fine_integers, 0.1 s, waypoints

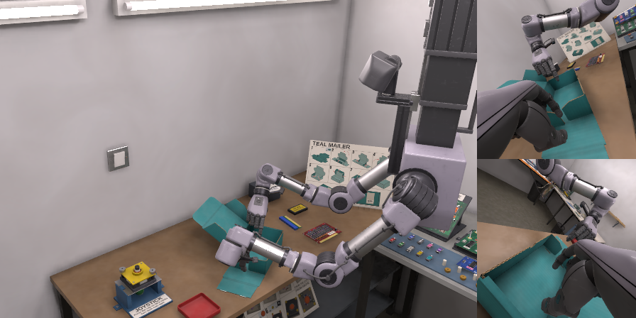R 578 -55 93, 7 10 -99, -16 98 9, 35, tips 15 12 125, 24 81 126, 5 44 74, -11 40 66, -27 38 59. L 563 167 79, -7 -31 -95, -21 93 -29, 11, tips 15 -28 124, 22 -64 125, 5 -43 74, -11 -40 66, -27 -37 59. Base. Camera 149 1513 1119, 29 -87 -40, -95 -32 2
57774,-5478,9253,-2353,30476,1467,3498,1490,1235,12463,2358,8115,12577,500,4351,7420,-1131,4014,6587,-2705,3762,5915,56343,16748,7906,3016,-29856,4662,1096,1498,-2779,12424,2201,-6439,12539,500,-4311,7418,-1129,-3993,6582,-2697,-3728,5950,0,0,0

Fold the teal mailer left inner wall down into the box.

58234,-3826,4957,-4345,29751,734,4055,1491,830,12459,2394,8435,12574,500,4363,7339,-1148,4012,6597,-2709,3761,5923,56500,20840,6132,1376,-30352,5670,439,1498,-2878,12424,2201,-6339,12539,500,-4411,7418,-1129,-3993,6682,-2697,-3828,5950,0,51,-8
